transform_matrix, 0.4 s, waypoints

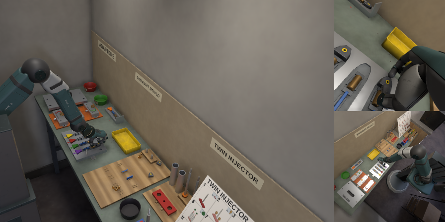R 126 -515 23, 8 1 -100, -1 -100 -1, 10, tips 17 29 107, 18 63 108, 7 44 63. Base. Camera -942 -82 1069, 63 -53 -57, -57 -81 12
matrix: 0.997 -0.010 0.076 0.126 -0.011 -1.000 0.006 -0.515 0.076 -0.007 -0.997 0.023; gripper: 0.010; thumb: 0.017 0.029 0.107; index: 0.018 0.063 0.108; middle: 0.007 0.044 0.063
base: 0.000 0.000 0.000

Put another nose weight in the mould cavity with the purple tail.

matrix: 0.997 -0.010 0.076 0.126 -0.011 -1.000 0.005 -0.515 0.076 -0.006 -0.997 0.021; gripper: 0.000; thumb: 0.017 0.034 0.104; index: 0.019 0.056 0.105
